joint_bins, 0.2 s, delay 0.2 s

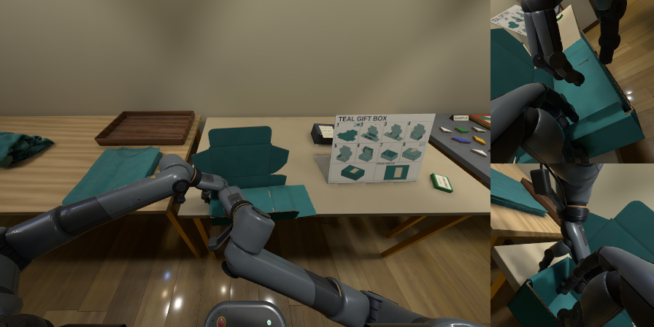R joints 10 19 -62 130 -20 -79 45, 413 57 891, 27 10 -96, 88 38 28, 32, tips 17 23 123, 26 70 125, 6 72 124, -15 71 121. L joints 32 63 -48 122 74 -53 -18, 482 108 832, 1 0 -100, -30 96 0, 41, tips 16 -18 124, 26 -74 125, 6 -76 125, -15 -76 121. Torso joints 622. Base. Head 0 45. Camera 130 -1 1379, 71 0 -71, 0 -100 0

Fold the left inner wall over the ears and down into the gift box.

139 136 153 127 179 117 101 61 128 127 128 128 130 128 128 128 128 128 128 128 128 128 128 128 128 128 128 105 128 128 128 128 128 128 128 128 128 128 128 128 128 128 128 128 128 128
